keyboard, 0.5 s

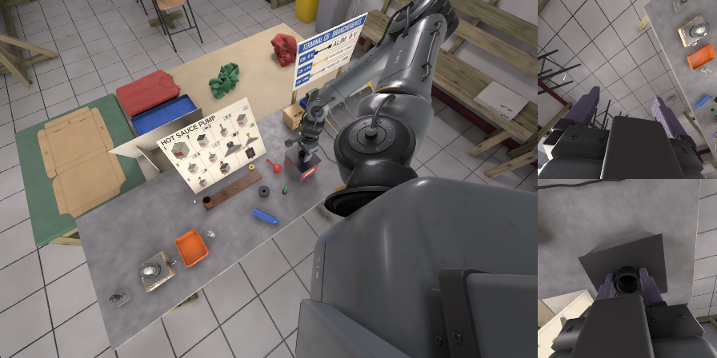R 159 759 464, 0 100 0, 50 0 -87, 43. L -326 434 -361, 0 100 0, 19 0 98, 94. Base. Head -79 66. Camera 1718, 0 91 41, 100 0 0

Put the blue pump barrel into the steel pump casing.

R> r2 s1 z18
